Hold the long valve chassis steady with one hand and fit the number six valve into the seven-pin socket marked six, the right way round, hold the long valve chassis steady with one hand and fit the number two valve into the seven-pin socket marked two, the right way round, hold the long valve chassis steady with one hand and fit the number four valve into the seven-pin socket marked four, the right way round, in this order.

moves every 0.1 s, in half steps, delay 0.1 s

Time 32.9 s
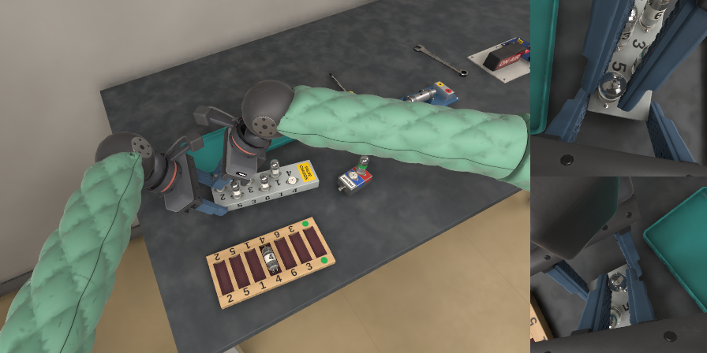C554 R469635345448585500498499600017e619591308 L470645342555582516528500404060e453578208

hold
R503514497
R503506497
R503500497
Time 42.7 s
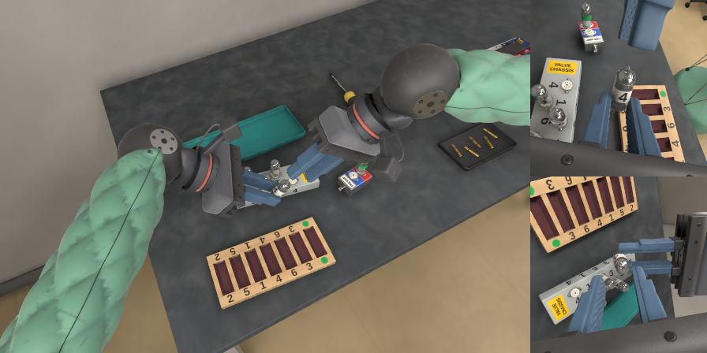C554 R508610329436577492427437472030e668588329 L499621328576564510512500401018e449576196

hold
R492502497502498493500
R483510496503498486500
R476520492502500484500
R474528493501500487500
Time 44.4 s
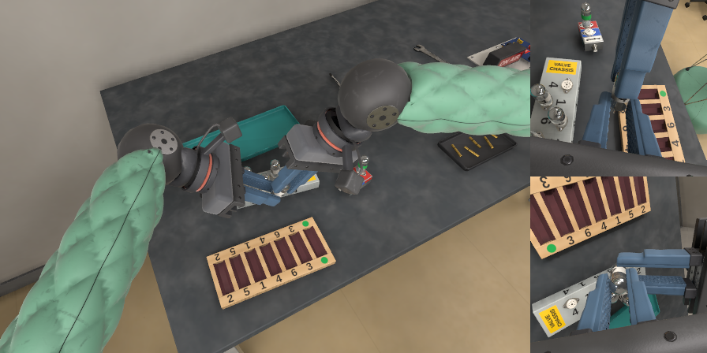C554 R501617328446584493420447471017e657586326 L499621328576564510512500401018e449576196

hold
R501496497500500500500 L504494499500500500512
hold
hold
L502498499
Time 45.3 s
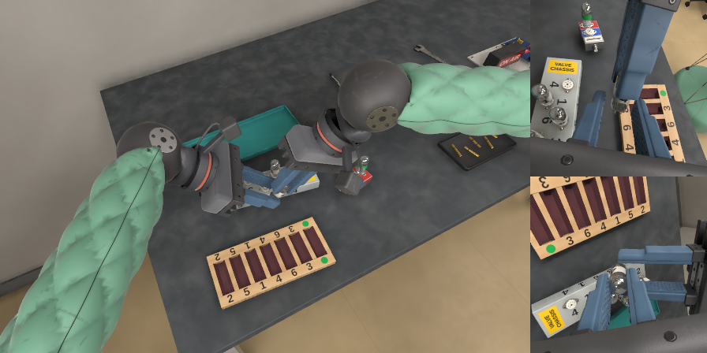C554 R501617328446584493421447471017e657586326 L498621328576565509512500401030e449575196

R508498516485532484500 L458486519492496535525
R511498523475554475500e459472488 L455492533487494555500e520452563
R513496533470570469500e450464483 L452500542485490570500e529440579
R515496539471580464500e438464479 L450502548485486577500e535438583
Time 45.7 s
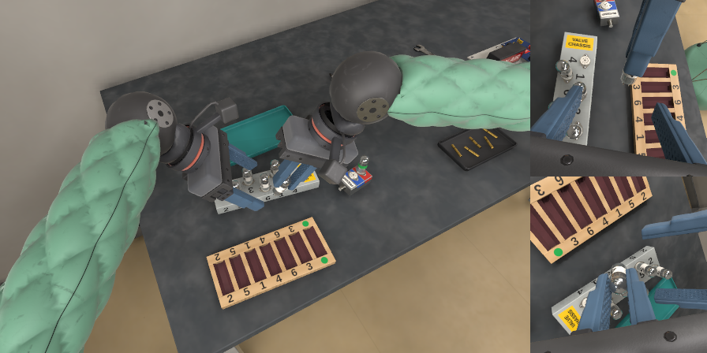C554 R502618332454589495411454498017e653582325 L489619332557582507516497401076e451568201

R515496537475584465500e431468473 L454508542487486572500e538446580
R515496537480588465500e428470470 L463518532490490558500
R515496537484590465500e428472466 L474526521495494541500
R514496535492586469500e426480465 L487528510498496522500
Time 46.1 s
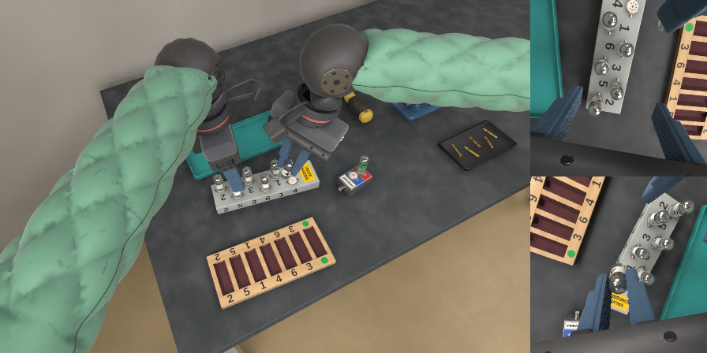C554 R504618340474597497418480553017e643573321 L480621341514599502526498403076e457556215

R512494532495576472500e427486462 L499520503
R511496522498554479500e437494467 L502510499499500503500
R510494513501534487500e453500473
R509496505500516496500e467504483
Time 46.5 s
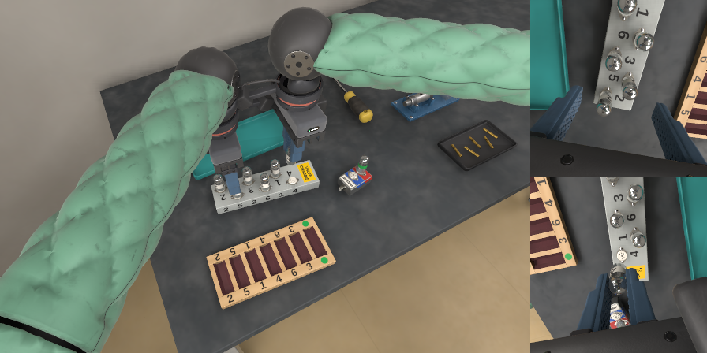C554 R507618348497600499465500594017e632568316 L477627343500600500528500404076e459555218

R504496500500504500500e473510487 L504496499
hold
hold
hold
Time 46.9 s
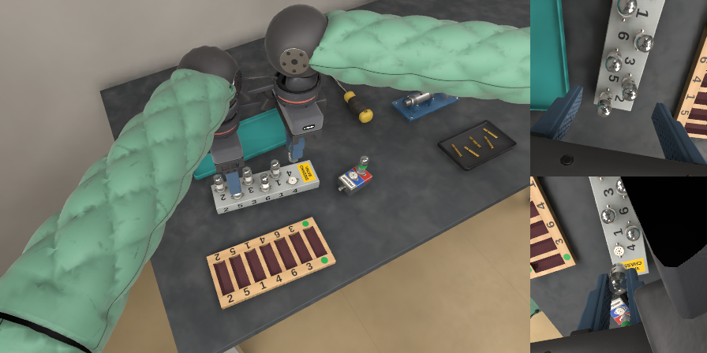C554 R507618349500600499472500596017e631567315 L477627343500600500528500404076e459555218

hold
R504506499 L504510499
R504518499 L504526499
R502532499 L504548499
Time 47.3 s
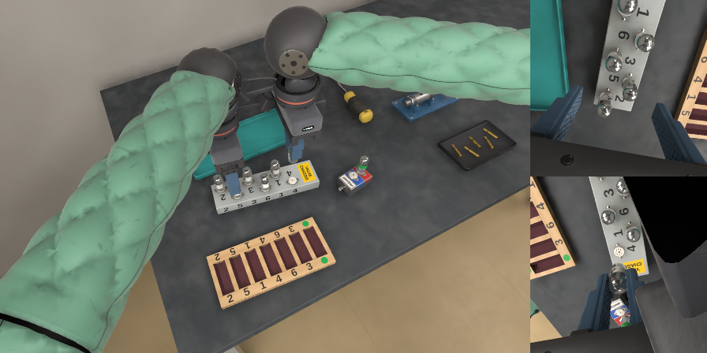C554 R507619349500600500472500596017e631567315 L477628343500600500528500404076e459556218

R502540499 L504564499
R502530499 L501564497
R504514499 L501552497
L504532499e509520522
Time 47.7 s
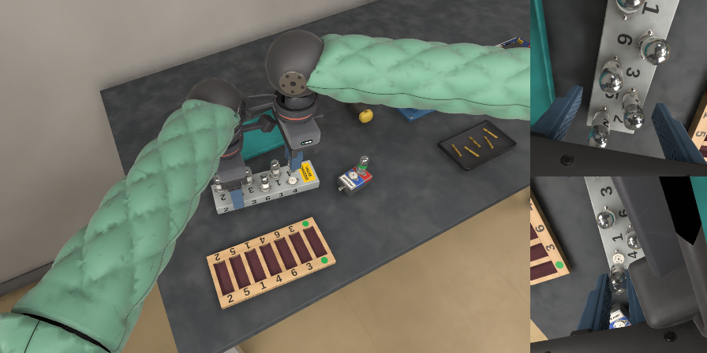C554 R507627349500600499472501596017e631572316 L477641343500600500528500404076e459562219

R503496497 L504516499500500500478
L504504499
hold
L502498499
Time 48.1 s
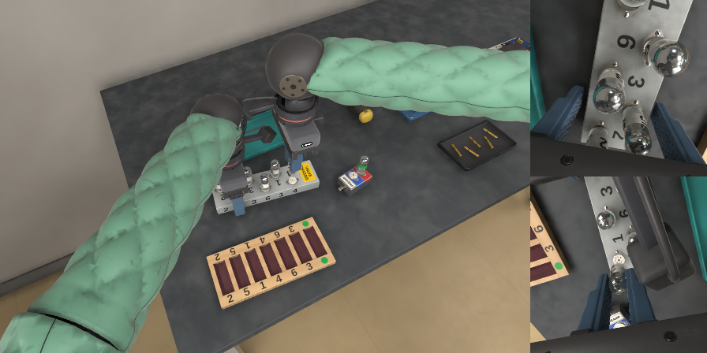C554 R507627349500600500472500596017e631573316 L477647343500600500528500404063e459564220

hold
hold
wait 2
R504504499
R504512499499502498500
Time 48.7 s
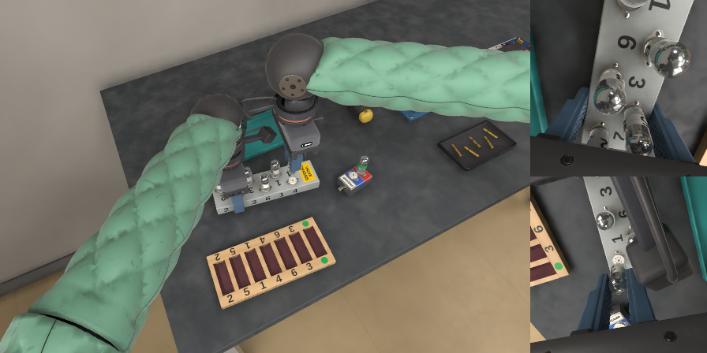C554 R507627349500600500472500596017e631573315 L477647343500600500528500404060e459564220

R504518499499506498500e473514485
R503520497500506500500
R503518497
R504514499
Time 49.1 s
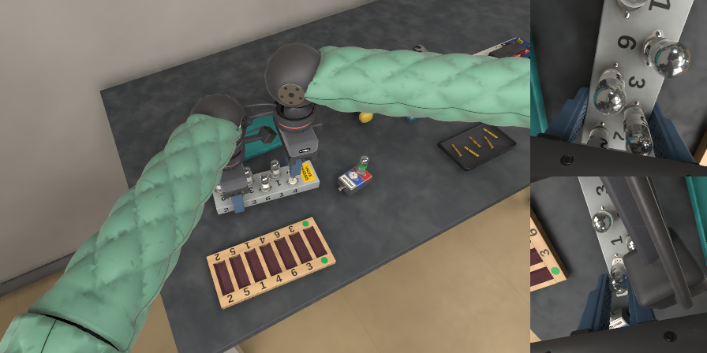C554 R507631349501600499475501597017e630574315 L477647343500600500528500404060e459564220

R502510499
R502508499500498500500
R504508499500494500500
R504508499500490500500
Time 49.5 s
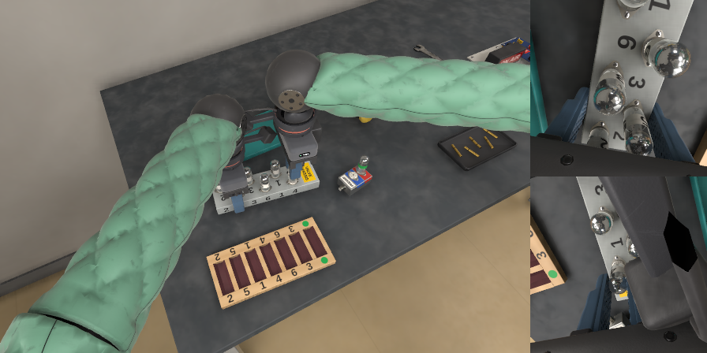C554 R507633349501600499474501597017e630575315 L477647343500600500528500404060e459564220

R504508499500490500500
R504506499502492499500
hold
hold
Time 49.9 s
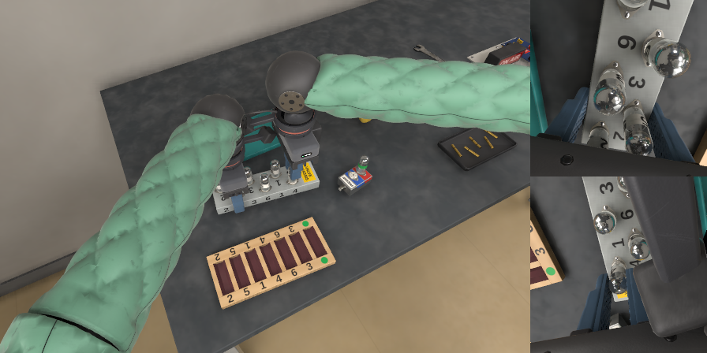C554 R507634349501600499468501595017e630576315 L477647343500600500528500404060e459564220

R502512499500500500500
R504520499500502500500
R503528497500504500500
R504534499500504500500
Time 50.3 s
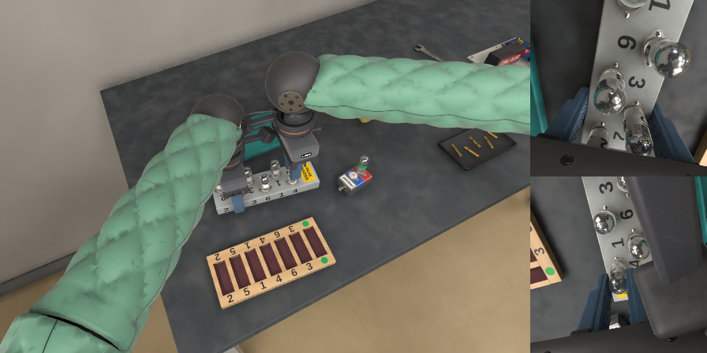C554 R507634349501600500469501595017e630576315 L477647343500600500528500404060e459564220

R503532497
R503524497498502501500
hold
hold
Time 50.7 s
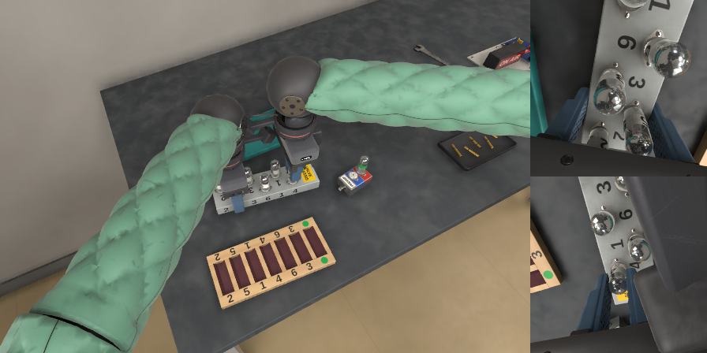C554 R507636349500600500471500596017e630577315 L477647343500600500528500404060e459564221

R501516497
R501508497
R501500497
R501494497
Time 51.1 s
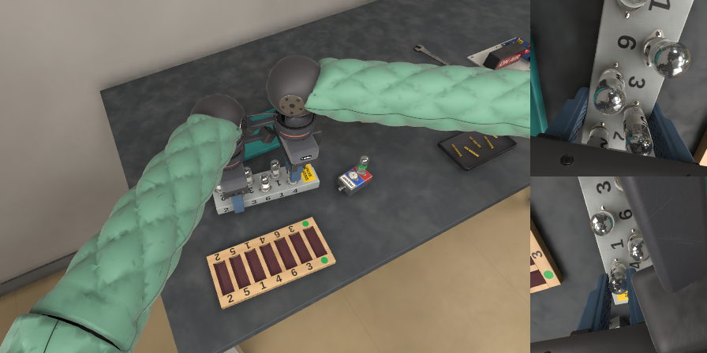C554 R507636349500600499471501596017e630577315 L477647343500600500528500404060e459564221

R503492497
R503492497
hold
hold
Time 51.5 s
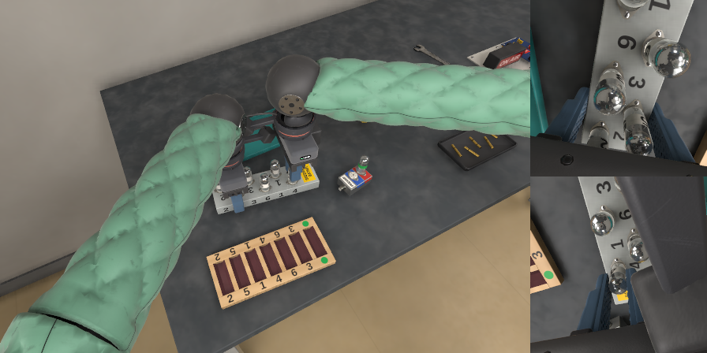C554 R507635349500600499471501596017e630577315 L477647343500600500528500404060e459564220

L503494497
R504494499500500500500
hold
hold
